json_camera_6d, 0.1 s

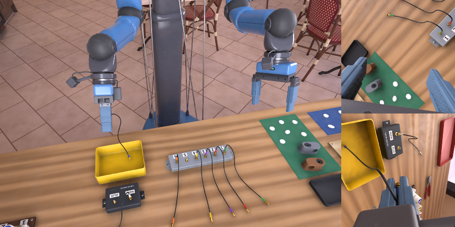R -184 39 637, 2 99 14, 21 13 -97, 8. L 305 -31 665, 6 94 35, -65 -23 72, 94. Camera 688, -1 -70 -71
{"right": {"position": [-0.184, 0.039, 0.637], "rotation": [0.978, -0.049, 0.204, 0.208, 0.132, -0.969], "gripper": 0.008}, "left": {"position": [0.305, -0.031, 0.665], "rotation": [-0.757, 0.267, -0.596, -0.651, -0.229, 0.724], "gripper": 0.094}}

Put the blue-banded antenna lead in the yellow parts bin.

{"right": {"position": [-0.186, 0.063, 0.658], "rotation": [0.978, -0.074, 0.195, 0.205, 0.166, -0.965], "gripper": 0.005}, "left": {"position": [0.305, -0.030, 0.665], "rotation": [-0.757, 0.267, -0.597, -0.651, -0.229, 0.724], "gripper": 0.094}}
